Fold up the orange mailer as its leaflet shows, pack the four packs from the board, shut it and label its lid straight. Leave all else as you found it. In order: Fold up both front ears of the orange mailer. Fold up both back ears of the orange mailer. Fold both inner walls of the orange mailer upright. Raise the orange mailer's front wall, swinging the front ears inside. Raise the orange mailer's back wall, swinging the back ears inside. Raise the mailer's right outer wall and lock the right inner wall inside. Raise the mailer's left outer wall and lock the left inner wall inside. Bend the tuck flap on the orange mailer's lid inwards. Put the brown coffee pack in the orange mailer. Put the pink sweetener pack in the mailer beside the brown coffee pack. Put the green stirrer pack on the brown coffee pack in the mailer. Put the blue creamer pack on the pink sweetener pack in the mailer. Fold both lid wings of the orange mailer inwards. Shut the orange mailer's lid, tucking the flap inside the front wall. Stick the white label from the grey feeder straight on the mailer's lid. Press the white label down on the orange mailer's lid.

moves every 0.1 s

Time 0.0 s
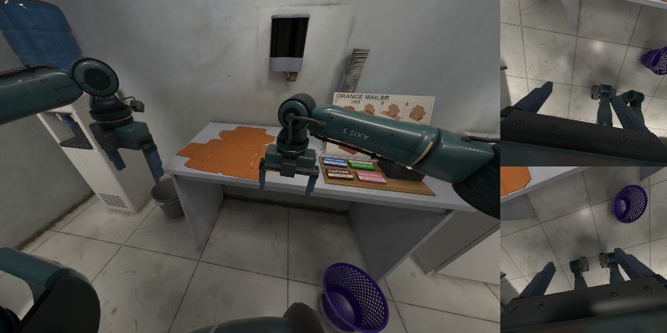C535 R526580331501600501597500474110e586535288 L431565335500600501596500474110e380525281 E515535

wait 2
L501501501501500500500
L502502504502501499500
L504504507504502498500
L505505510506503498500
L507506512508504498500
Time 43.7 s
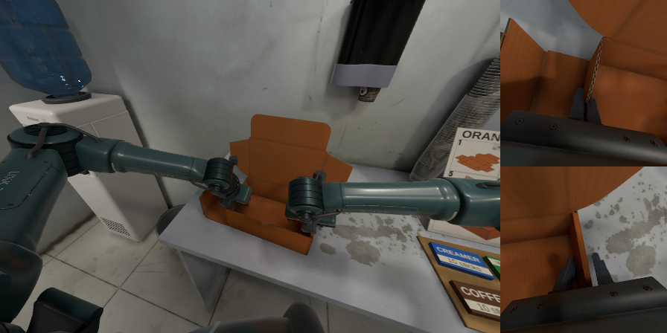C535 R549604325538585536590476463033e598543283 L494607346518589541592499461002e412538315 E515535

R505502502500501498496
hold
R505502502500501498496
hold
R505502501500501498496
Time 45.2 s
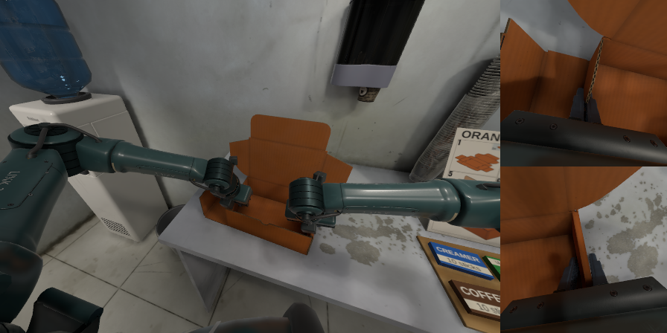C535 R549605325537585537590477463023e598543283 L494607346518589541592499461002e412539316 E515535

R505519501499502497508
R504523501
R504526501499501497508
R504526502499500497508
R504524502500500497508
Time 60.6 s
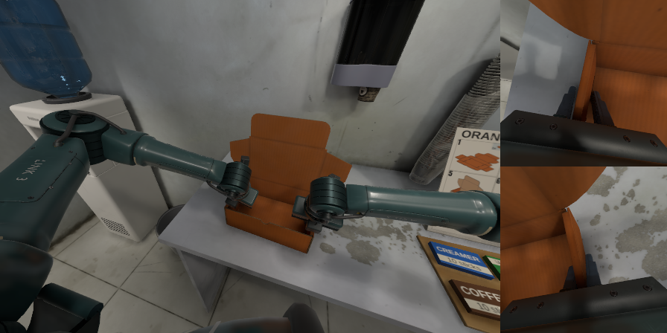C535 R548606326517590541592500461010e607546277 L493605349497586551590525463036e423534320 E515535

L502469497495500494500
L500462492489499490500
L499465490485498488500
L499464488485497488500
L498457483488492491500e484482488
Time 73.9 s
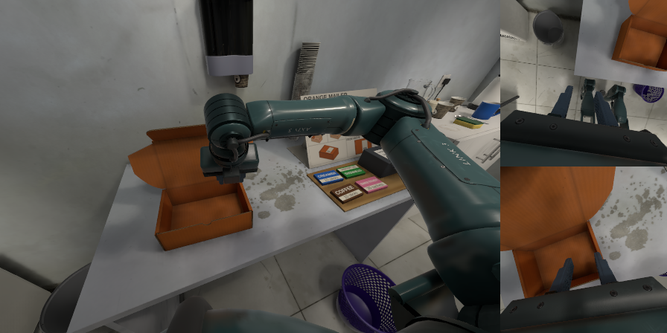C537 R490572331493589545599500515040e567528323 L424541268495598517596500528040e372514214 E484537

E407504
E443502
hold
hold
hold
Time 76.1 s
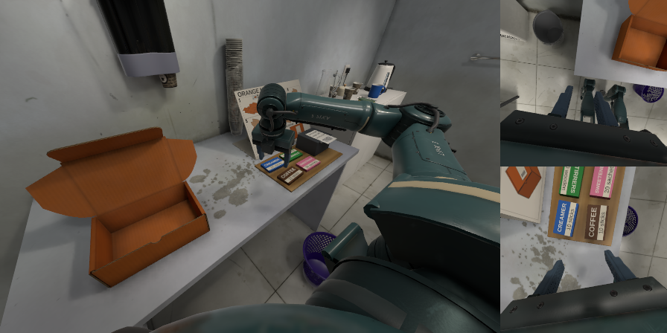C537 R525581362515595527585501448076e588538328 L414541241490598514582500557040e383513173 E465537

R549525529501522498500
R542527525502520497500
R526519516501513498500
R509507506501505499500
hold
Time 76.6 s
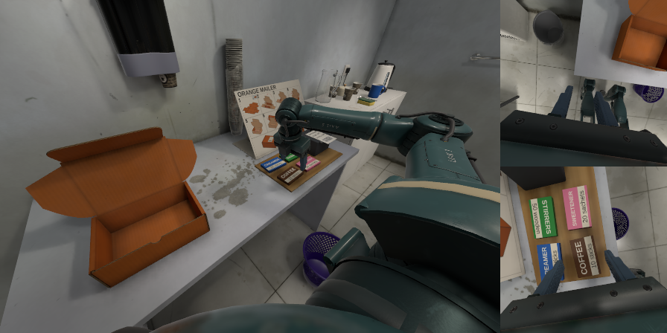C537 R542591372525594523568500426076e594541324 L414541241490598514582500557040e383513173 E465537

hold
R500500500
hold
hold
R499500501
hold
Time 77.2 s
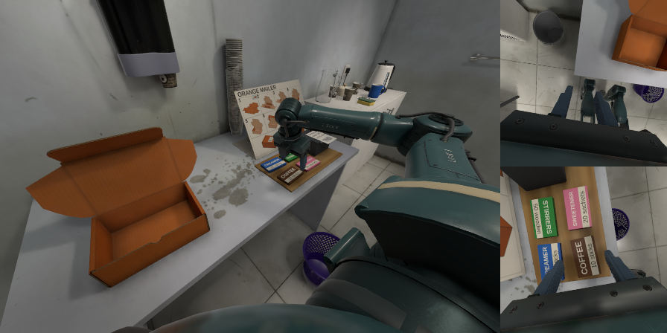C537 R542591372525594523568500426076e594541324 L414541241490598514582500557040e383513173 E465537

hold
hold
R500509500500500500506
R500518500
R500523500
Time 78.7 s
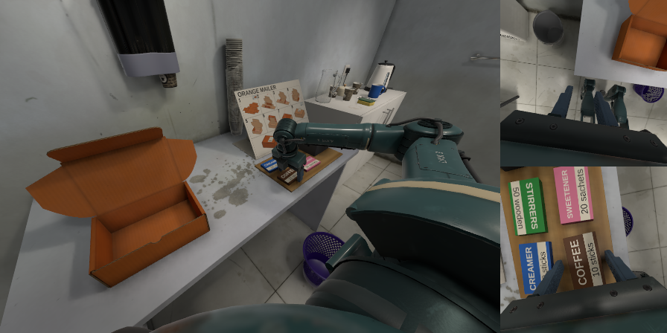C537 R542605372525594524568500427072e593544324 L414541241490598514582500557040e383513173 E465537

hold
R500500500500500500495
hold
R500500500500500500495
hold
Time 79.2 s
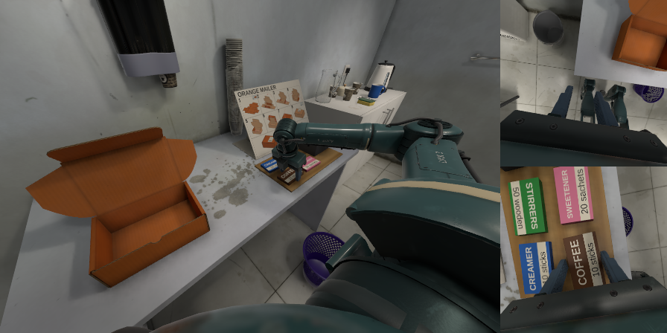C537 R542605372525594524568500427062e593544324 L414541241490598514582500557040e383513173 E465537

R500500500500500500495
hold
R500500500500500500495
hold
R500500500500500500495
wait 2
R500486500
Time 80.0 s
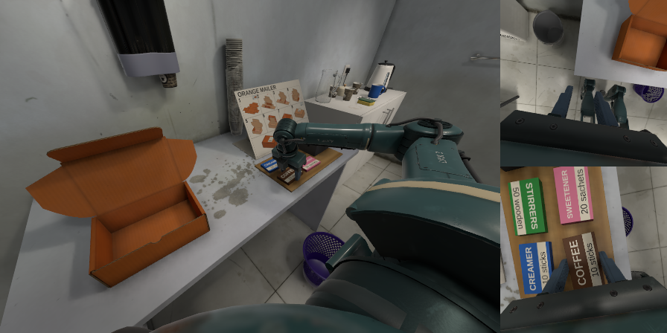C537 R542605372525594523568500427056e593544324 L414541241490598514582500557040e383513173 E465537

R498471499500498501500
R490460494498490501500
R479459488496482501500
R465462480496477501500e490490507
R455468474497475501500e483490512
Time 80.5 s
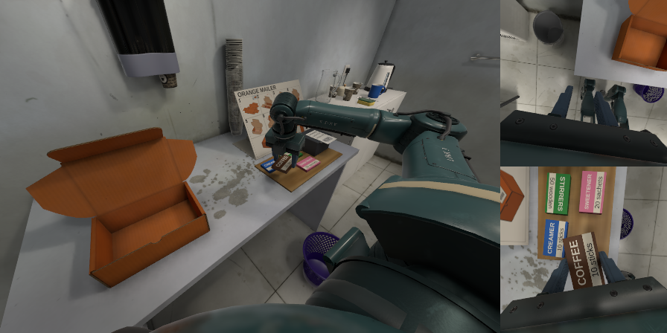C537 R531586366517595525585499448056e592540325 L414541241490598514582500557040e383514173 E465537

R450475471497475501500e478489515
R448480469497477502500
R446484468498479502500
R445487468499480501500
R444489468500481501500
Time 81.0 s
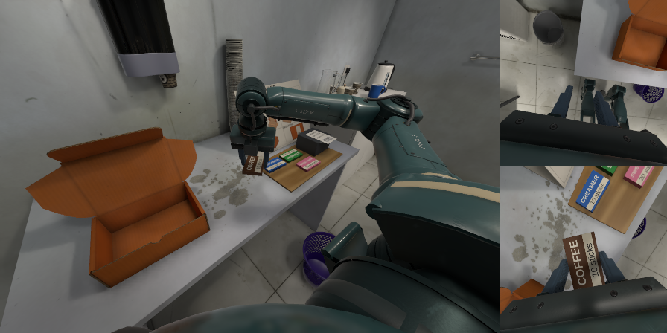C537 R503576350505596527599499485056e577535334 L414541241490598514582500557040e383513173 E465537

R445490468500482501500
R444493467500481502500e452490512
R443495467500480502500
R444498468501479501500
R444501467502478501500
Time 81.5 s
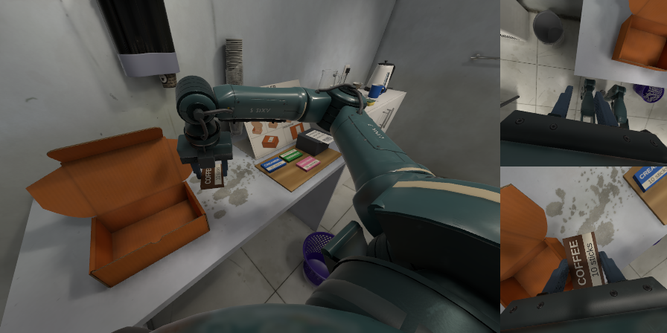C537 R474573333494596527598500521056e551531340 L414541241490598514582500557040e383513173 E465537

R444505468503477502500
R446510468503476502500
R452521472503477502500
R462529478503481501500
R478522488502489501500
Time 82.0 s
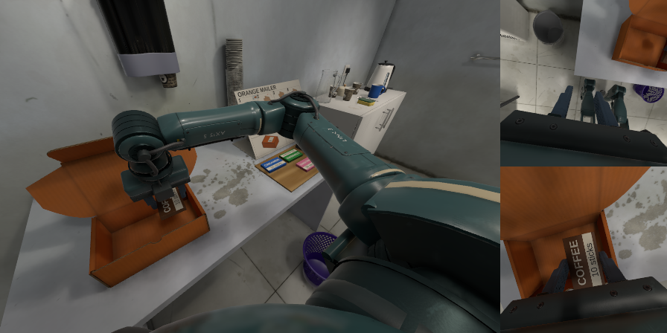C537 R449582319482594528583500556056e527534338 L414541241490598514582500557040e383513173 E465537

R492509496
hold
hold
R498513500
R497525500500499500500
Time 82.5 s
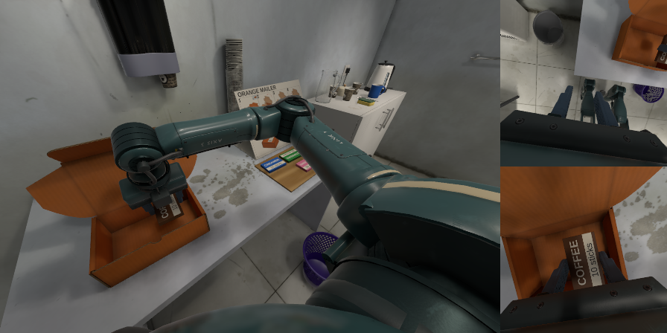C537 R448587319481594528582500557056e525536338 L414541241490598514582500557040e383513173 E465537

R498532499
R499532500
R500533499
R500531500
R500522500
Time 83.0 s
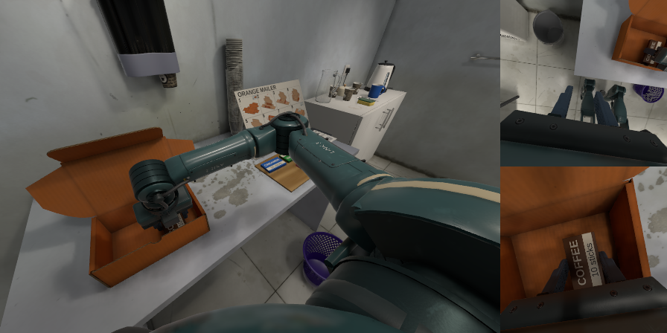C537 R448603319480594528582500558056e524545338 L414541241490598514582500557040e383513173 E465537

R500513500
R500509500
R500508500
R500505500
R500502500500500500500
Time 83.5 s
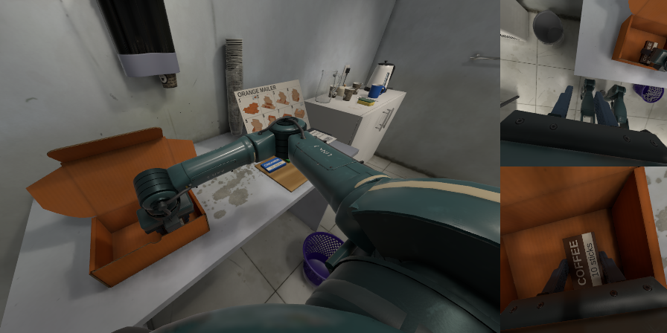C537 R447606319480594528582500558056e524547338 L414541241490598514582500557040e383513173 E465537

hold
hold
R500502500500500500511
R500499500
R500486500
R500470500
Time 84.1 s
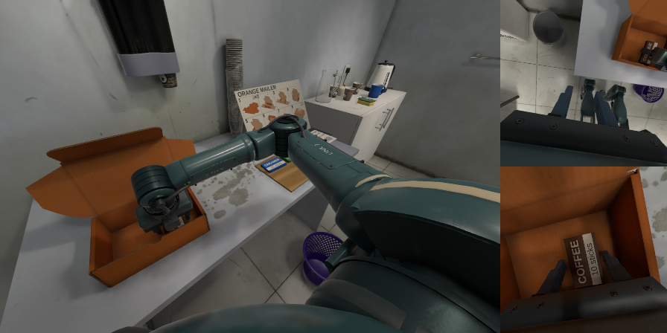C537 R447603319480594528582500558067e524546338 L414541241490599514582500557040e383513173 E465537

R501462500
R500462500
R500462500
R502464501499502500509
R515472510497512499500
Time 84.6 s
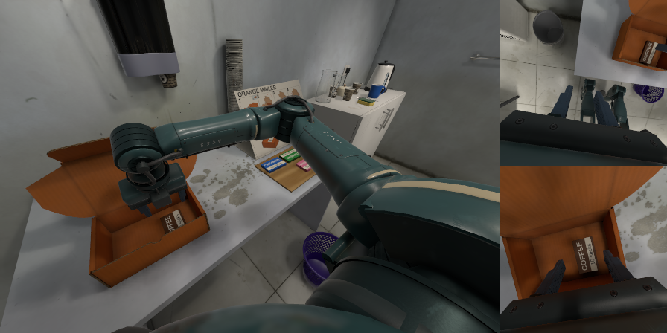C537 R448583319481594528583500555076e525536338 L414541241490598514582500557040e383513173 E465537

R530480520496522499500
R545488529496526499500e538492506
R554493534496526499500
R558497537497524499500
R558499537497522499500
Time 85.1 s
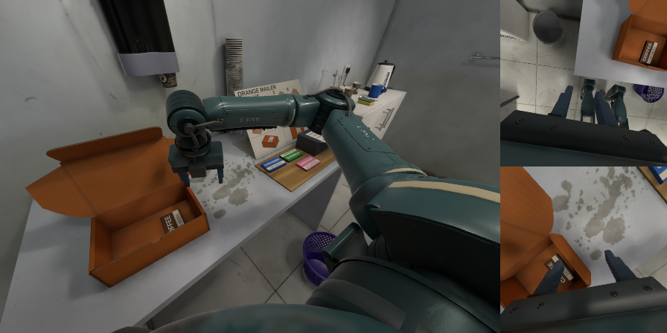C537 R474578335494596527599502514076e546533341 L414541241490598514582500557040e383513173 E465537

R559501537498520498500
R558501537499519498500
R558502537500518498500
R558503537500517499500
R558504537500517499500
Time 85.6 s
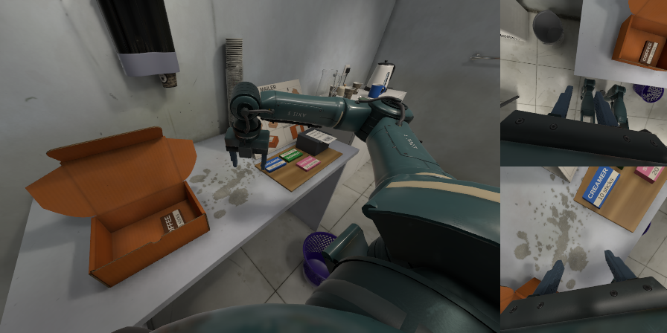C537 R502579352504597525599500484076e574536335 L414541241490598514582500557040e383513173 E465537

R558504537500517499500e540502481
R558505537501518498500
R558506538502519498500
R559508537502520498500
R559508537502520498500
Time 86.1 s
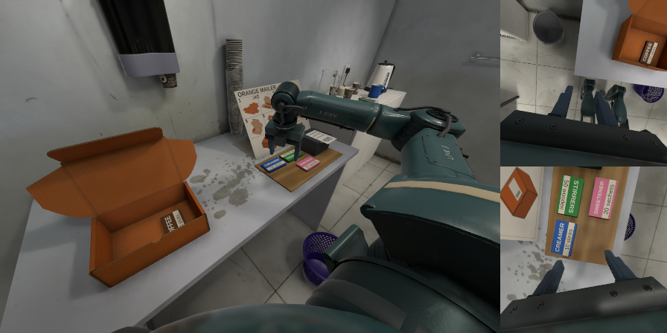C537 R535583373515596523586499449076e591539326 L414541241490598514582500557040e383513173 E465537

R557509536503520498500
R556511536503521498500
R554517535504522498500
R548520531504520498500
R529514519503513498500
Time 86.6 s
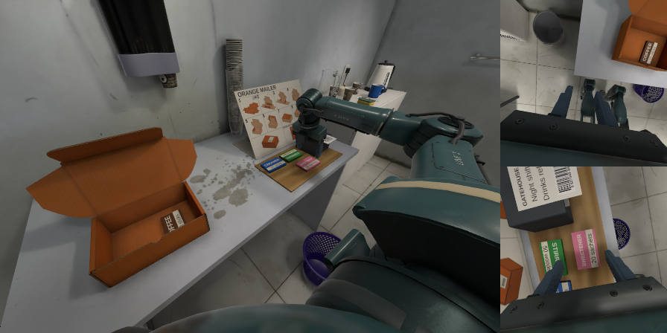C537 R563591390526594520562499422076e596541322 L414541241490598514582500557040e383513173 E465537

R510505507
hold
R499500500
hold
hold
R500509500
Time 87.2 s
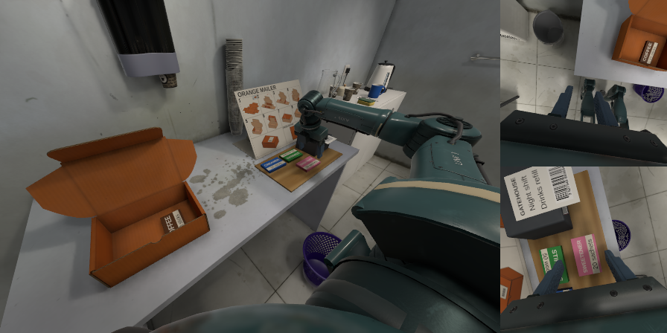C537 R564591391527594521561500421076e596541322 L414541241490598514582500557040e383513173 E465537

R501518499
R503523499
R502522499500501500500
R501522500
R500520500
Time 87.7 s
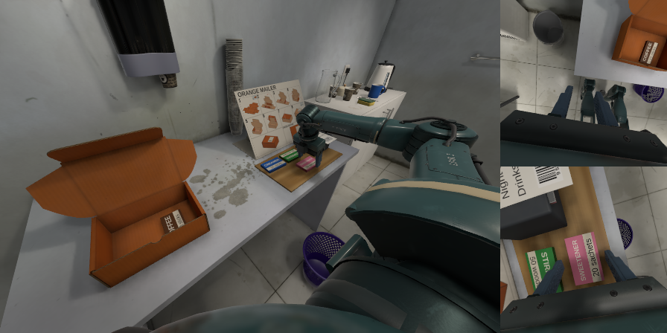C537 R565603391527594520560500420076e597543322 L414541241490598514582500557040e383513173 E465537

R501513500
R500505500
hold
R500500500500500500495
hold
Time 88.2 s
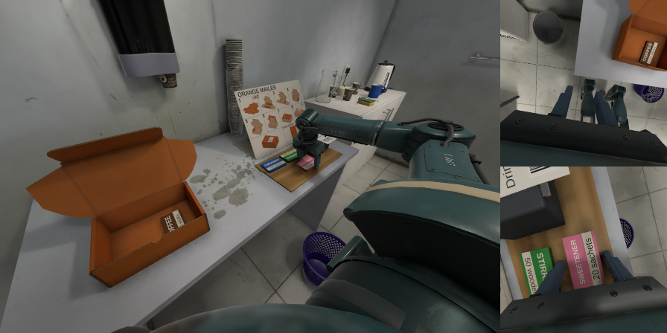C537 R565605391527594521560500420071e596544322 L414541241490598514582500557040e383513173 E465537

R500500500500500500495
hold
R500500500500500500495
hold
R500500500500500500495
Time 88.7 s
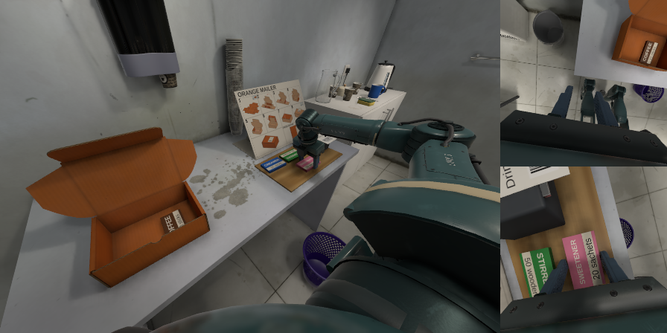C537 R565605391527594521560500420058e596544322 L414541241490598514582500557040e383513173 E465537

hold
R500500500500500500495
hold
R500500500500500500495
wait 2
R500485500
R498470499500498500500
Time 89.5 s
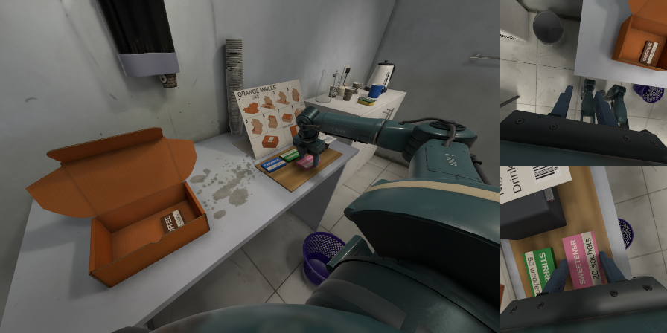C537 R565601391527594521560500420056e596543321 L414541241490598514582500557040e383513173 E465537

R487461492498490501500
R474461483497482502500
R460467474496478502500
R451472468496478502500e495492504 Le500500499
R446479466497480501500
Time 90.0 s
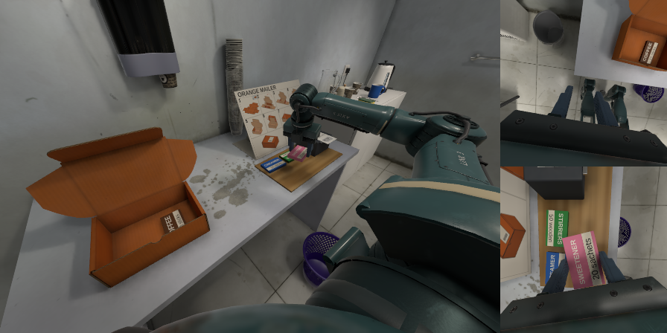C537 R547584379517596523583499444056e597540321 L414541241490599514582500557040e383513173 E465537

R444482465498481501500
R443487464498482501500
R443488463498482502500
R443489464498483502500e472492518
R443490463499484501500e468490519
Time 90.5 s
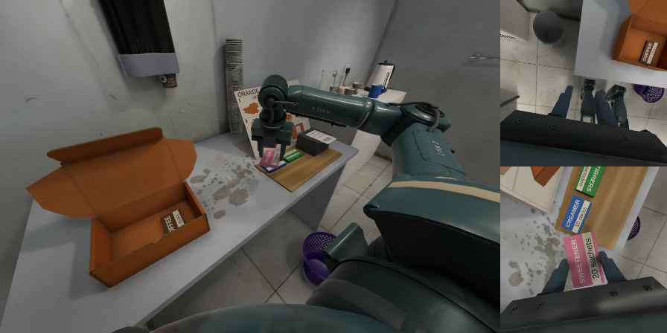C537 R517577361508597525596499473056e586537329 L414541241490598514582500557040e383513173 E465537

R443492464499486501500
R443493464499486501500
R443494464500486501500
R443495463500486501500
R443496463500485501500e446490510
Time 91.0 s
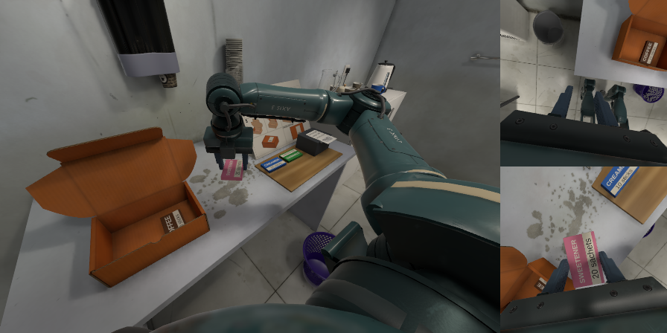C537 R490574344501597526600500496056e563533339 L414541241490598514582500557040e383513173 E465537

R442497463501485502500
R443499464501484502500
R443500464501483501500
R443502464502483501500
R443503463502483501500
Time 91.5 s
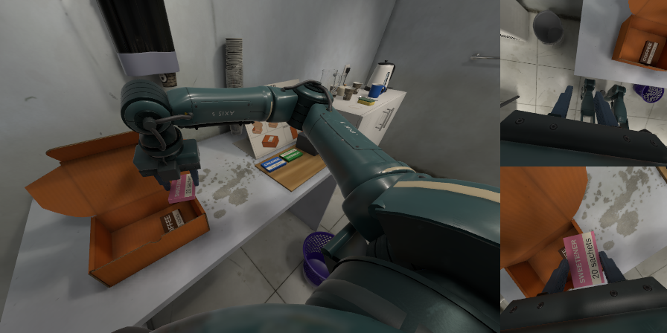C537 R457573323491596527596501528056e533529339 L414540241490598514582500557040e383513173 E465537

R444506464503481502500
R444511464503480502500
R447520467504481501500
R456526473503484501500
R473521483502490501500
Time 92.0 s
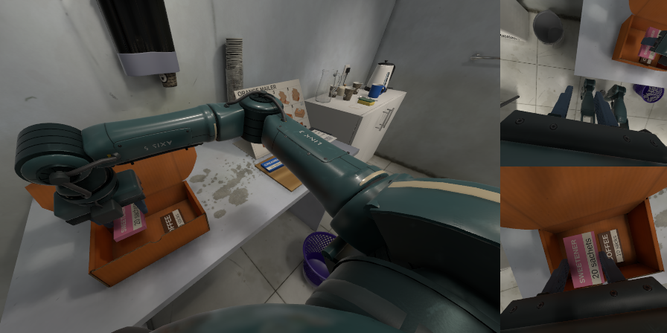C537 R431582306482594528583500556056e506532330 L414540241490598514582500557040e384513173 E465537

R490508495501496501500
R499501501
hold
hold
hold
R501513501
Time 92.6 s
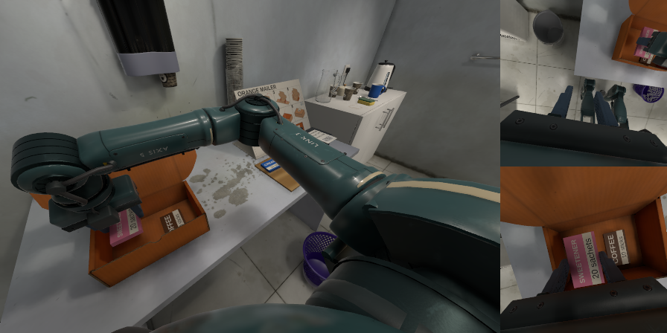C537 R430583306481594528582500558056e505533329 L414540241490598514582500557040e383513173 E465537

R501525502
R501533501
R500532500
R500532500
R500529500
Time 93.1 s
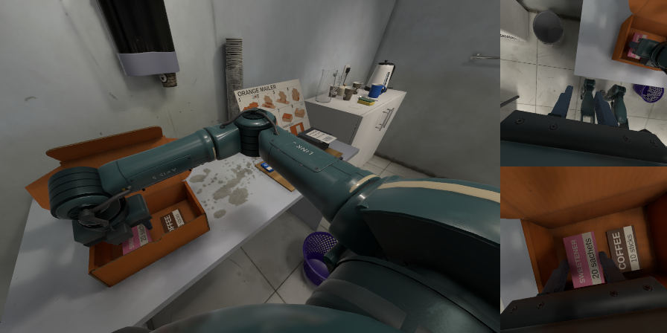C537 R430598306481594528582500558056e504540329 L414540241490598514582500557040e383513173 E465537

R501522500
R500514499
R500509500
R500508500
R500506500
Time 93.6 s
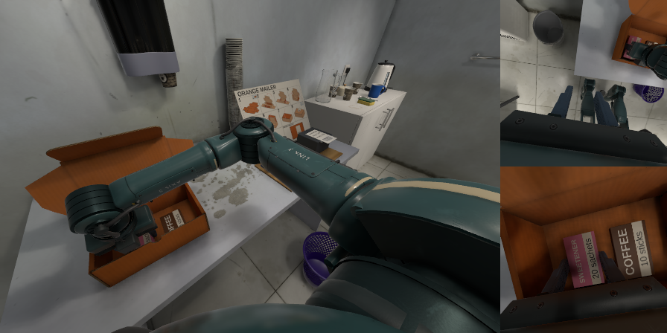C537 R430605306480594528582500558056e504544329 L414540241490598514582500557040e383513173 E465537

hold
hold
R500504500499500500511
R500499500
R500486500
R500469500
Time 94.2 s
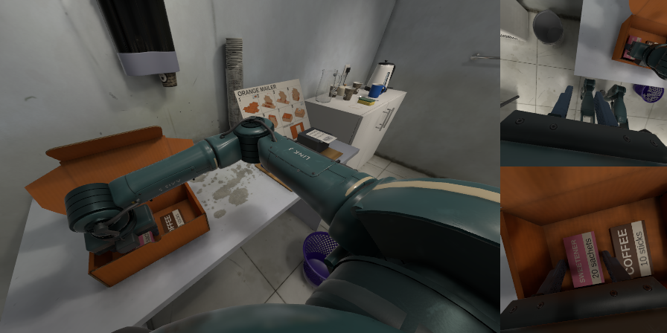C537 R430603306480594528582500558067e504543329 L414540241490599514582500557040e383513173 E465537

R500462500
R500462500
R500462501
R503465502500502500515
R514471512498512500500
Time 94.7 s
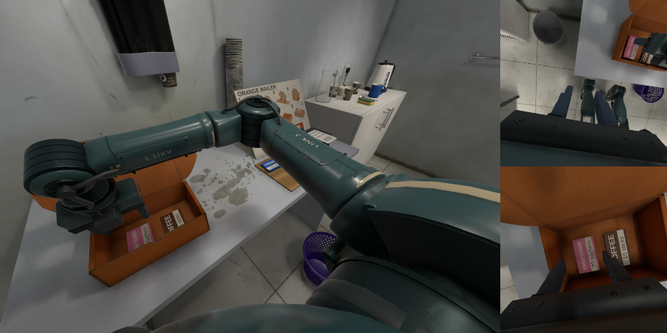C537 R430583307480594528582500557072e505533330 L414540241490598514582500557040e383513173 E465537

R528480524496522499500
R541488536495525499500
R549493542496524499500
R552497545497522498500
R551499544498520498500
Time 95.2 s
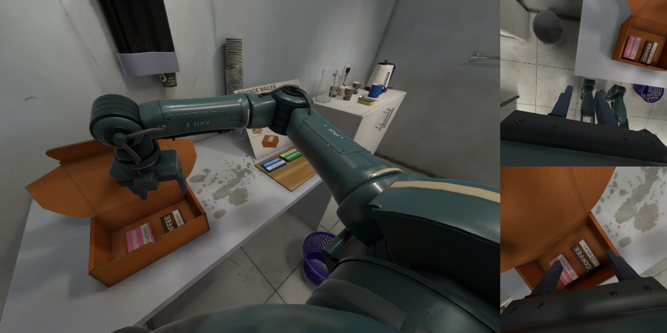C537 R451577324492596527598502520082e525531337 L414540241490598514582500557040e383513173 E465537

R551500544498519498500
R553501545499519499500
R552502544499517499500
R552503545500516499500
R552503545500515498500
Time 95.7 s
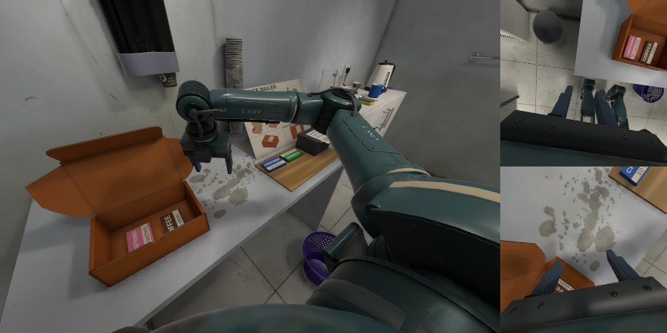C537 R479577347502597525599501488082e551533340 L414540241490598514582500557040e383513173 E465537

R552504544500515498500
R551504544500515499500
R551504544501515499500e536502491
R551505544502516498500e530501491
R552505545502518498500e526501491
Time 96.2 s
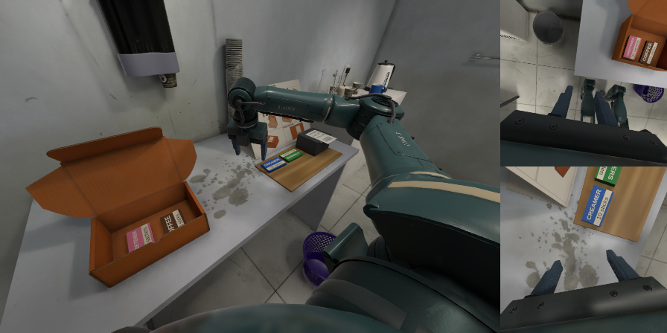C537 R506580370511596524592499461082e571536336 L414541241490598514582500557040e383513173 E465537

R552507545502519498500
R550507544502518499500
R550509543503519498500
R551511544503520498500
R549517543504520498500
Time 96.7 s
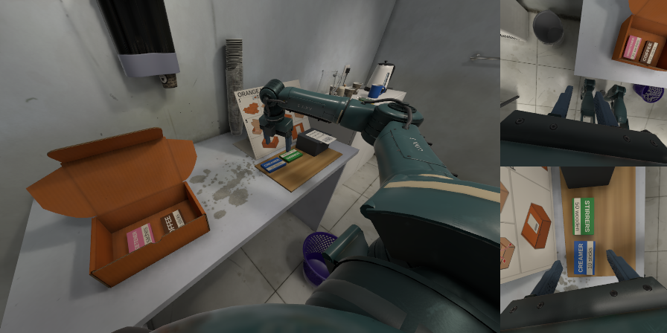C537 R533585393522595521573498432082e578538334 L414541241490598514582500557040e383513173 E465537

R544520538504519498500
R527514523503512498500
R510505509
R499500501
R498500500501500500500
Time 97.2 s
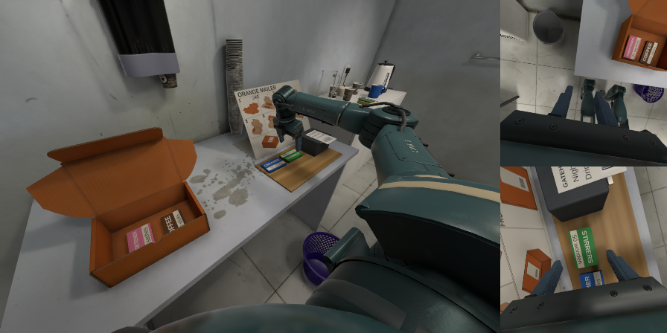C537 R546590403528594520560500420082e577540334 L414541241490598514582500557040e383513173 E465537

hold
hold
R499510500
R499519499
R499524499
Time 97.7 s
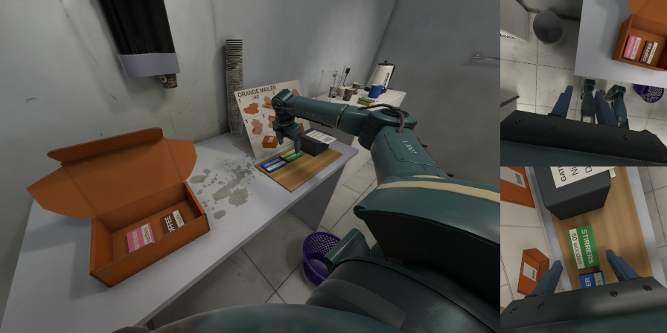C537 R545594403528594521560500420082e577541334 L414541241490598514582500557040e383513173 E465537

R499523500
R499524500
R499523500
R500514500
hold
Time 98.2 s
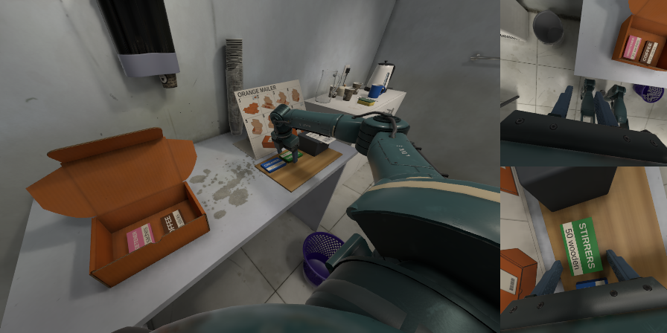C537 R545605403528594521560500420082e577545334 L414541241490598514582500557040e383513173 E465537

R500500499
R500500499500500500495
R500500500
R500500500500500500495
hold
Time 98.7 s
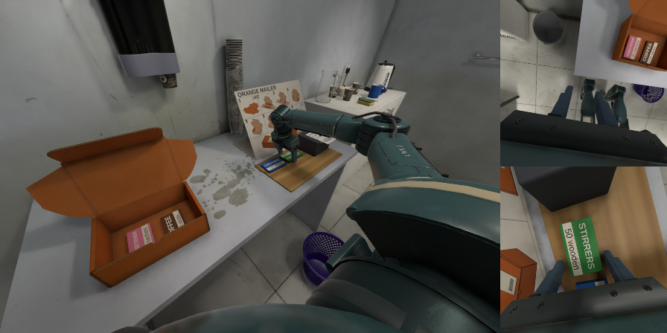C537 R545605403528594521560500420073e577545334 L414541241490598514582500557040e383513173 E465537

R500500500500500500495
hold
R500500500500500500495
hold
R500500500500500500495
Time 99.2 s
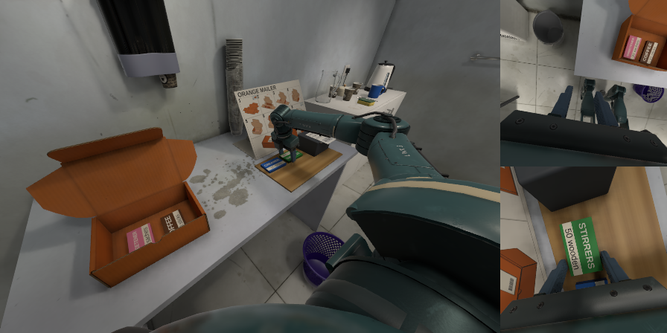C537 R545605403528594521560500420063e577545334 L414541241490598514582500557040e383513173 E465537

hold
R500500500500500500495
hold
R500500500500500500495
hold
hold
